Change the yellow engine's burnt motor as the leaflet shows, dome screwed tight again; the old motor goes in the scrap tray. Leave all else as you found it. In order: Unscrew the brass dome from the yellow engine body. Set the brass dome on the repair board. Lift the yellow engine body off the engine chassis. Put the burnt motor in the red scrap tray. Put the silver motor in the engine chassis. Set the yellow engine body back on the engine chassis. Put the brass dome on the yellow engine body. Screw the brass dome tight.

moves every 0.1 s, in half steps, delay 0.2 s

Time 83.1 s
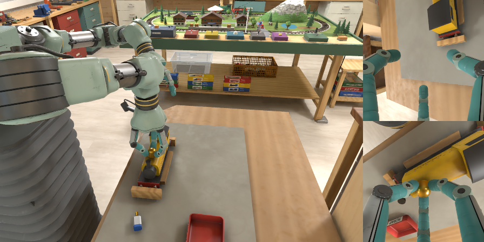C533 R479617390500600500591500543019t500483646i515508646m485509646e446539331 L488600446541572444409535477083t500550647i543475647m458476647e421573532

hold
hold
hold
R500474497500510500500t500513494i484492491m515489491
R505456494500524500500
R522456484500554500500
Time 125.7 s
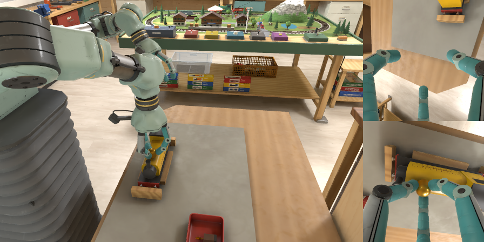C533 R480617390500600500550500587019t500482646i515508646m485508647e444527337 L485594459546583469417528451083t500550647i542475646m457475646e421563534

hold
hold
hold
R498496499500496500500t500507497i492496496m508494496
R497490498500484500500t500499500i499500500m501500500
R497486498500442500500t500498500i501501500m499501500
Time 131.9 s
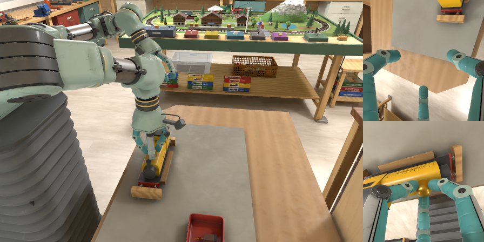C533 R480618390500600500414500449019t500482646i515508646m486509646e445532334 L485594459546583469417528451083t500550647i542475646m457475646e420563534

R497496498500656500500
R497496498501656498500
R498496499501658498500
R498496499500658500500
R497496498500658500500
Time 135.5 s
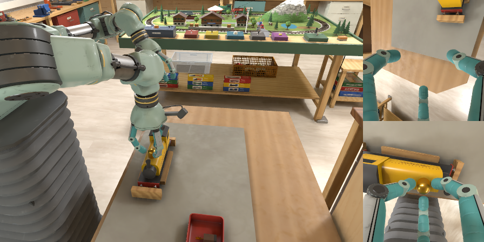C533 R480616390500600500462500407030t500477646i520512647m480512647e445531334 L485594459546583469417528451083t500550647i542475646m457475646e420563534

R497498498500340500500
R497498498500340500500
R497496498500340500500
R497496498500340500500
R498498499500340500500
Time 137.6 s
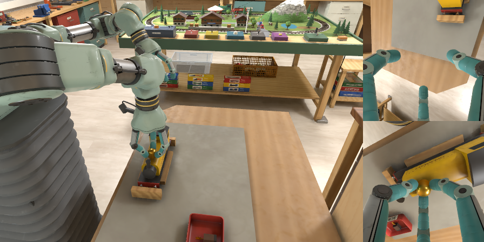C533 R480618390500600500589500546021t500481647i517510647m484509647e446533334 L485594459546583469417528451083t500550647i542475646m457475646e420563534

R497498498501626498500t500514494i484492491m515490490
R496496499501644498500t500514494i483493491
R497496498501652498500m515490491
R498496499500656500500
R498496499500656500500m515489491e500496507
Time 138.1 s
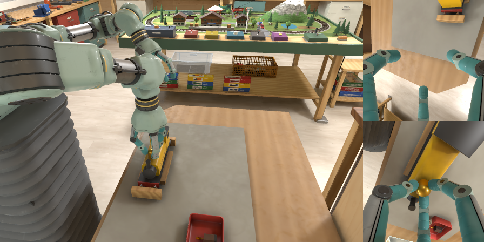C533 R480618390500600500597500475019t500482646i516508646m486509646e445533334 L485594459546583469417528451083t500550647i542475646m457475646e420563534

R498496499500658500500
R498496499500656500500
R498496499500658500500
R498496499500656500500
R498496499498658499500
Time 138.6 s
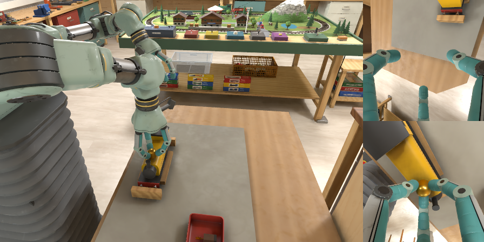C533 R479618390499600500524500403019t500482646i515508646m485509647e445532334 L485594459546583469417528451083t500550647i542475646m457475646e420563534

R498496499498656499500
R498496499498658499500
R498496499500656500500
R497496498500658500500
R497496498501658498500
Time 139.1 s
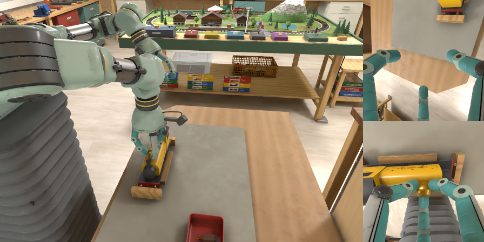C533 R480618390500600500427500432019t500483646i515509646m485509647e445532334 L485594459546583469417528451083t500550647i542475646m457475646e420563534

R497496498500658500500
R498496499500656500500t500512494m515488490
R498496499500656500500
R498496499500656500500
R497496498500658500500
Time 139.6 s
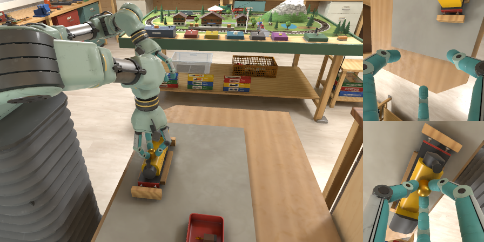C533 R480618390500600500405500532019t500483646i515509646m485509647e445532334 L485594459546583469417528451083t500550647i542475646m457475646e420563534

R497496498500658500500e500496507
R497496498500658500500
R498496499500656500500
R498496499500656500500
R497496498500648500500
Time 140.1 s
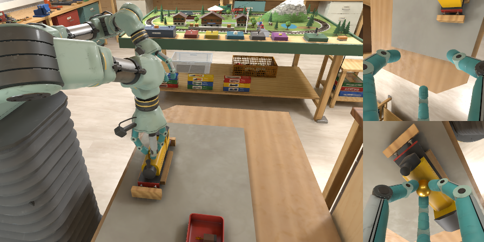C533 R480618390500600500483500599019t500483646i515509646m485509647e445531334 L485594459546583469417528451083t500550647i542475646m457475646e420563534

R497496498500610500500
R497496498500564500500
hold
hold
hold
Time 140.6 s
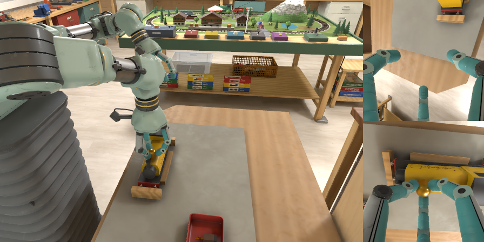C533 R480618390500600500557500582019t500483646i515509646m485509646e445531335 L485594459546583469417528451083t500550647i542475646m457475646e420563534

hold
R497492498500496500500t500506497i492496496m507494496
R497488498500484500500t500499500i499500500m501500500
R498484499500444500500t500499500i501501500m499501500
R498482499500398500500t500497500i502501500m498501500
R497486498500364500500t500496500i503501500m497502500
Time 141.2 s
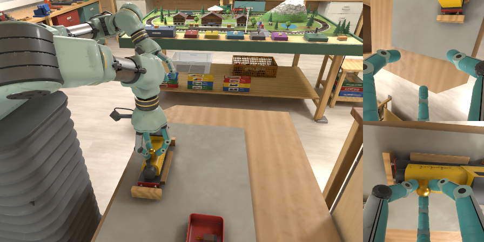C533 R480617390500600500555500583021t500481647i516509647m484509647e445531335 L485594459546583469417528451083t500550647i542475646m457475646e420563534

R497492498500348500500i503501500m497502500
R497496498500342500500m497502500
R498498499500340500500i502501500
R498498499500338500500
R498498499500338500500
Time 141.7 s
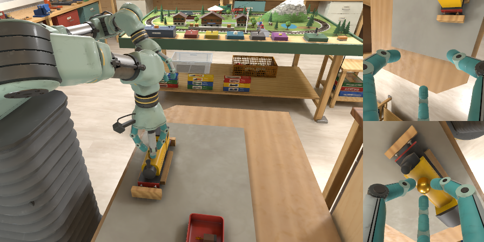C533 R480615390500600500467500594029t500477647i519511647m481511647e445530334 L485594459546583469417528451083t500550647i542475646m457475646e420563534

R497498498500338500500
R497498498500340500500
R497498498500340500500
R497498498500340500500
R497498498500340500500
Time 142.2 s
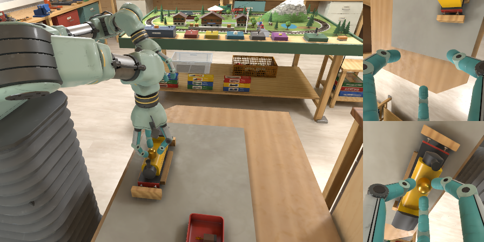C533 R480616390500600500401500513030t500477647i520511647m480512647e445531334 L485594459546583469417528451083t500550647i542475646m457475646e420563534

R497498498500340500500
R496496499500340500500
R496496499500338500500
R498496499500338500500
R498498499500338500500
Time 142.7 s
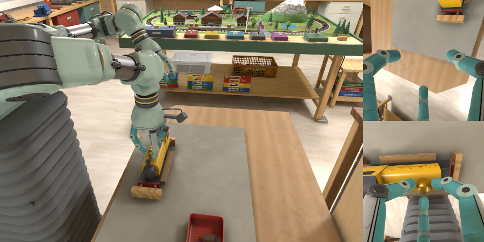C533 R480616390500600500443500418030t500477647i520511647m480512647e445531334 L485594459546583469417528451083t500550647i542475646m457475646e420563534

R498498499500340500500
R497498498500340500500
R497498498500340500500
R497498498500340500500
R498498499500340500500
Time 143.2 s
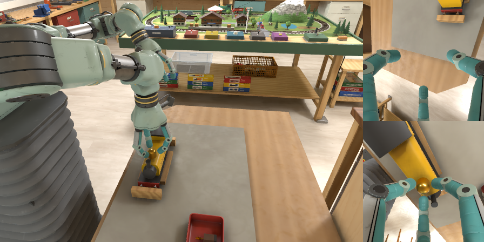C533 R480616390500600500547500412030t500477647i520511647m480512647e445531334 L485594459546583469417528451083t500550647i542475646m457475646e420563534

R498498499500340500500
R498500499500338500500
R497502498500344500500
R497506498500376500500
R497510498500416500500
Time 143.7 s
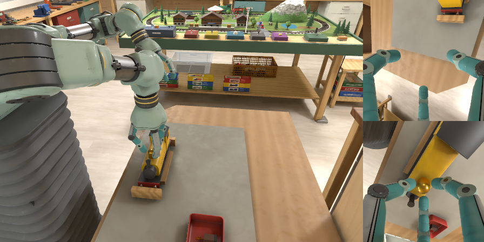C533 R480616390500600500600500502030t500477647i520511647m480512647e445532333 L485594459546583469417528451083t500550647i542475646m457475646e420563534

R498508499500454500500
hold
hold
hold
hold
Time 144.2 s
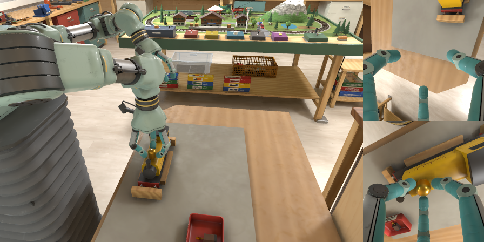C533 R480618390500600500588500548030t500477647i520511647m480512647e445533333 L485594459546583469417528451083t500550647i542475646m457475646e420563534

R497498498500502500500t500504500i496498500m504497500
Rt500505500i495498500m505497500
R497498498500504500500t500505500i495498500m505497500
R497496498500510500500t500501500i495497500m505497500
R497496498500532500500t500501499i499499499m502499499
R498498499500562500500t500506497i493496496m507495496
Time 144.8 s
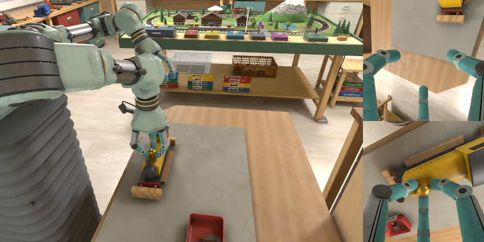C533 R480618390500600500588500547022t500481647i517510647m484509647e446533333 L485594459546583469417528451083t500550647i542475646m457475646e420563534

R497498498500598500500t500511495i487493492m513492492
R497498498500626500500t500514494i483491490m517489490e501500506
R497496498500644500500i483492491
R498496499500652500500m515490491
R498496499500656500500m515489491
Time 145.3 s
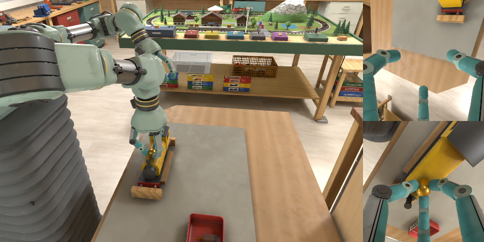C533 R480618390500600500600500495019t500482646i516508646m486509646e446533333 L485594459546583469417528451083t500550647i542475646m457475646e420563534

R498496499500656500500
R498496499500658497500
R498496499498658499500
R498496499498658499500
R498496499500656500500
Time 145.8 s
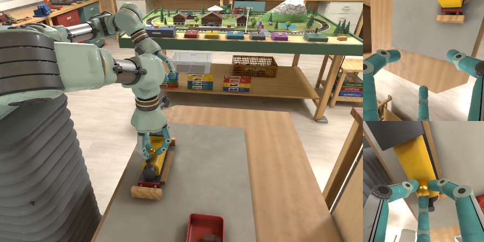C533 R480618390500600500544500410018t500482646i515509646m485509647e445533334 L485594459546583469417528451083t500550647i542475646m457475646e420563534

R498496499501656498500
R498496499501656498500
R498496499500658500500
R497496498500658500500e501498508
R497496498500658500500
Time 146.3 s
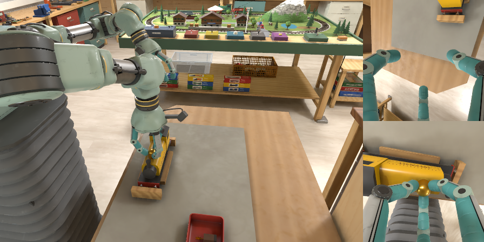C533 R480618390500600500443500418018t500483646i515509646m485509647e446533333 L485594459546583469417528451083t500550647i542475646m457475646e420563534

R498496499498656499500
R498496499500656500500
R498496499500656500500
R497496498500658500500
R497496498500658500500
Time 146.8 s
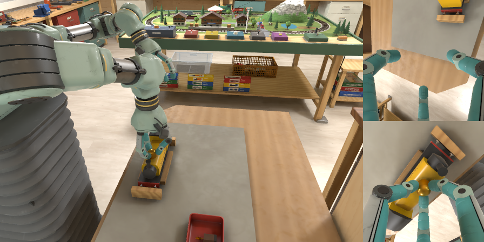C533 R480618390500600500401500511018t500483646i515509646m485509647e445532334 L485594460546583469417528451083t500550647i542475646m457475646e420563534

R497496498500658500500
R497496498500656500500
R497496498500656500500
R497496498500656500500
R498496499500658500500
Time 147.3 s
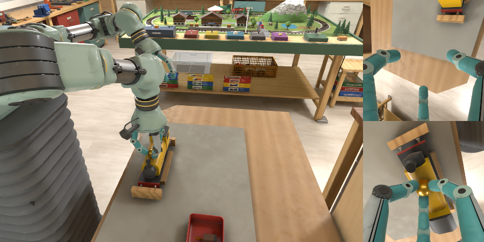C533 R480618390500600500462500593018t500483646i515509646m485509647e445533334 L485594459546583469417528451083t500550647i542475646m457475646e420563534

R498496499500650500500i485491492m516489490
R498496499500610500500
hold
R497496498500526500500
hold
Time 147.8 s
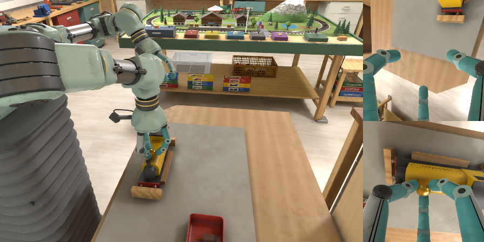C533 R480618390500600500554500584018t500483646i515509646m486509646e446533334 L485594459546583469417528451083t500550647i542475646m457475646e420563534

hold
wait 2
R497492498500496500500t500506497i492496496m508494495
R497488498500484500500t500499500i499500500m501500500
R497484498500444500500t500498500i501501500m499501500
R497484498501398498500t500497500i502501500m498501500
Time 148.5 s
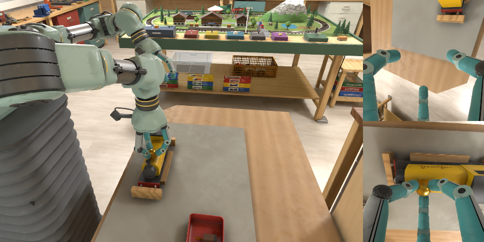C533 R480618390500600500559500581019t500483646i515509646m486509647e446533334 L485594459546583469417528451083t500550647i542475646m457475646e420563534

R497488498501364498500t500496500i503501500m497502500
R498494499500348500500t500497500i503501500m497502500
R497496500500342500500m497502500
R497498500500340500500t500499500i502501500m497501500
R497498500500338500500i501501500
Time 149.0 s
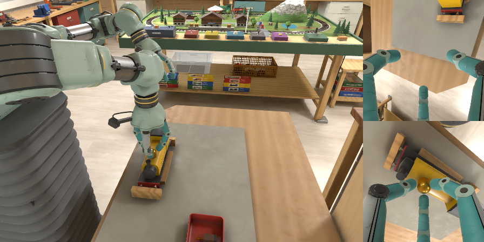C533 R480615390500600500499500600027t500478646i519510647m482511647e445532333 L485594459546583469417528451083t500550647i542475646m457475646e420563534

R497498498500338500500
R497498498500338500500
R497498498500340500500
R498498499500340500500
R498498499500340500500
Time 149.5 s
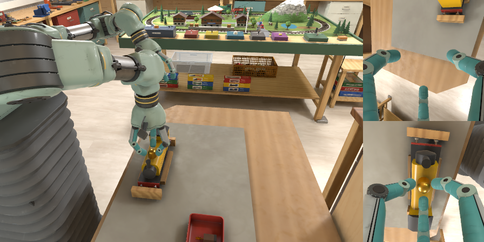C533 R480616390500600500411500545030t500477646i520511647m480512647e445532333 L485594459546583469417528451083t500550647i542475646m457475646e420563534

R498496499500340500500
R497496498501340498500
R497496498501338498500
R497498498501338498500
R497498498500338500500
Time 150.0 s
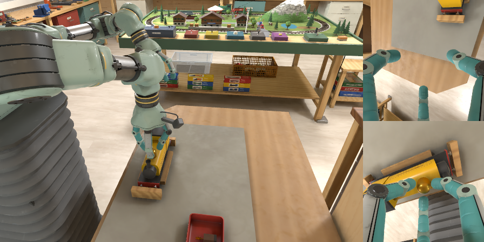C533 R480616390500600500419499441030t500477646i520512647m480512647e445532334 L485594459546583469417528451083t500550647i542475646m457475646e420563534

R497498498500340500500
R498498499500340500500
R498498499500340500500
R498498499500340500500
R497498498500340500500
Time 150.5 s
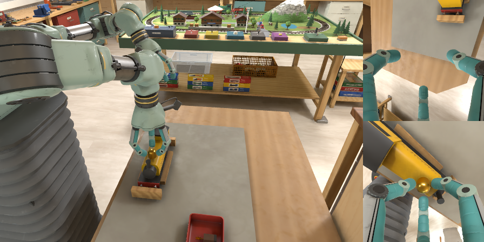C533 R480616390500600500516500401030t500477646i520512647m480512647e445532333 L485594459546583469417528451083t500550647i542475646m457475646e420563534

R497496498500340500500
R497498498500338500500
R498498499500338500500
R498502499500346500500
R498508499500378500500
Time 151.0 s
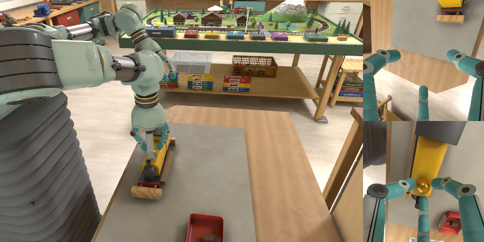C533 R480616390500600500595500469030t500477646i520512647m480512647e445532333 L485594459546583469417528451083t500550647i542475646m457475646e420563534

R497512498500416500500
R497510498500454500500
R496504499500478500500
hold
hold
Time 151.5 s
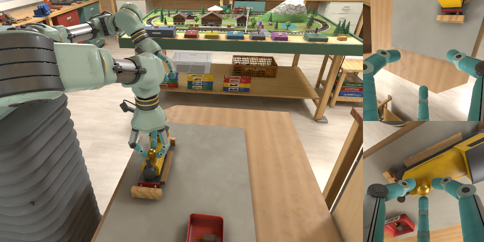C533 R480617390500600500589500545030t500477646i520512647m480512647e446533333 L485594459546583469417528451083t500550647i542475646m457475646e420563534

hold
hold
R497498498500502500500t500504500i496498500m505497500
hold
R498498499500504500500t500504500i496497500m505497500
R498498499500510500500t500504500i495497500m505497500
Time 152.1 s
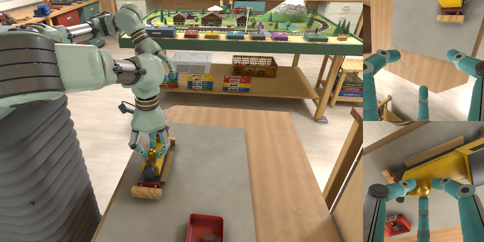C533 R479618390500600500588500548026t500479646i519511647m482511647e446533333 L485594459546583469417528451083t500550647i542475646m457475646e420563534

R498496499500532500500t500502500i498499500m501499499
R497498498500562500500t500504498i494497497m507496496
R497498498501596498500t500509496i488494493m513492493
R497498498501624498500t500513494i483491490m517489490e501498506
R497496498501640498500t500512494
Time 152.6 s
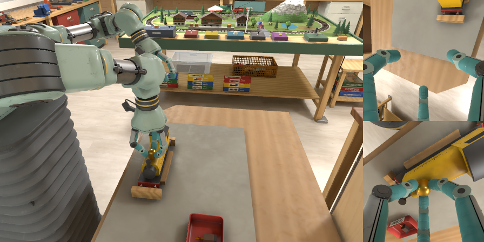C533 R480618390500600500596501529020t500482646i516508647m485509647e446533334 L485594459546583469417528451083t500550647i542475646m457475646e420563534

R497496498500648500500i484492491
R498496499500650500500
R498496499500650500500
R498496499500652500500
R498496499500652500500
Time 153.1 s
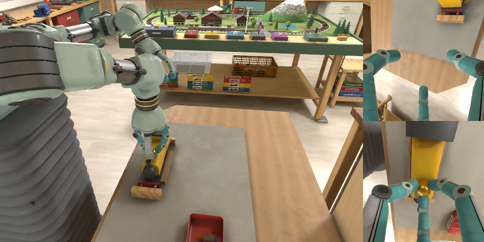C533 R480618390500600500579500439018t500483646i515508646m485509646e445533334 L485594459546583469417528451083t500550647i542475646m457475646e420563534

R498496499500652500500
R498496499500652500500
R498496499501652498500
R498496499501652498500
R498496499498652499500
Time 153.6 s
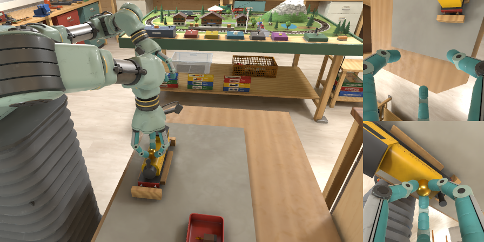C533 R479618390499600500488500401018t500483646i515508646m485509646e446533334 L485594459546583469417528451083t500550647i542475646m457475646e420563534

R498496499500652500500i484493491m515489491
R498496499500652500500
R498496499500650500500
R497496498500650500500
R497496498500652500500
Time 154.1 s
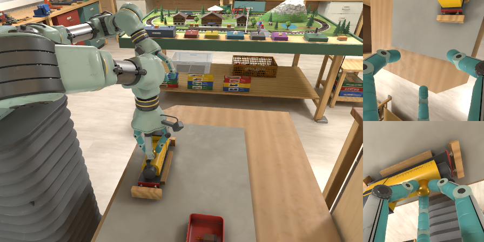C533 R480618390500600500408500460018t500483646i515509646m485509646e446534333 L485594460546583469417528451083t500550647i542475646m457475646e420563534

R498496499500652500500
R498496499500652500500
R498496499500652500500e501500506
R497496498498652499500
R497496498498652499500
